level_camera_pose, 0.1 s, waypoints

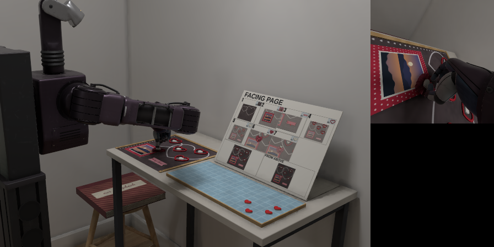R -100 545 1556, 1 100 2, 16 -2 99, 3, tips 14 27 90, 15 49 92, 5 37 62, -8 34 56, -18 33 50. Base. Camera 564, 0 27 96, 100 -1 0
R475636639501600502516498599003t500500500i500500500m500500500r500500500l500500500 B500500500

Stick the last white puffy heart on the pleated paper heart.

R475636639500600503515497599001t500504500i500494500l501500499
